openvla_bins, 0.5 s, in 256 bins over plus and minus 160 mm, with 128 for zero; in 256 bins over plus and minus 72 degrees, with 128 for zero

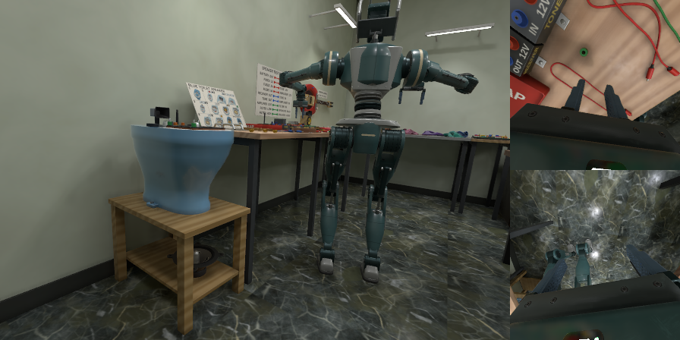R 987 -430 1627, -5 98 17, 96 10 -26, 110. L 343 -410 1980, -5 98 17, 98 8 -16, 37. Base. Camera 846, 5 -98 -18

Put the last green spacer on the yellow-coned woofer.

128 128 128 128 128 128 255 108 126 159 130 105 124 86 128 128 128
